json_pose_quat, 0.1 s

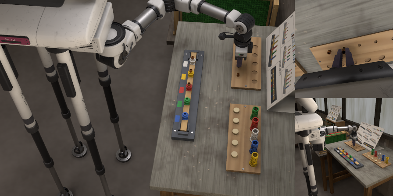R 745 167 923, 0 0 -100, -2 100 0, 11. Base. Camera 683 -1177 2352, -16 60 -78, 98 18 -7
{"arm": {"position": [0.745, 0.167, 0.923], "rotation": [0.000, 0.010, -1.000, -0.001], "gripper": 0.011}, "base": [0.000, 0.000, 0.000]}

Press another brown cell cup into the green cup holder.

{"arm": {"position": [0.733, 0.152, 0.958], "rotation": [0.001, 0.010, -1.000, -0.001], "gripper": 0.000}}
